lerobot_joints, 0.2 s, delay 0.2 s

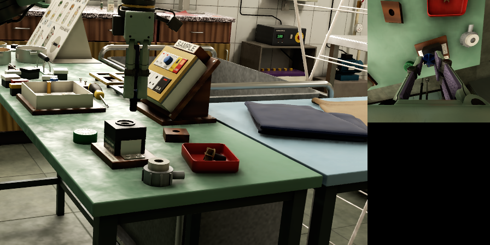R joints -29 110 76 83 72 105 -43, 744 -147 940, 1 0 -100, -28 -96 0, 27. Torso joints 532. Base. Camera 317 -1175 1167, 45 86 -25, 89 -45 8
{"j1.pos": -28.7, "j2.pos": 109.5, "j3.pos": 76.0, "j4.pos": 83.1, "j5.pos": 71.8, "j6.pos": 105.1, "j7.pos": -43.1, "grip.pos": 22, "t1.pos": 532.2, "forward.pos": 0.0, "left.pos": 0.0, "turn_left.pos": 0.0}

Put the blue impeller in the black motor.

{"j1.pos": -29.4, "j2.pos": 108.8, "j3.pos": 75.9, "j4.pos": 87.8, "j5.pos": 70.9, "j6.pos": 103.8, "j7.pos": -47.1, "grip.pos": 19, "t1.pos": 532.2, "forward.pos": 0.0, "left.pos": 0.0, "turn_left.pos": 0.0}
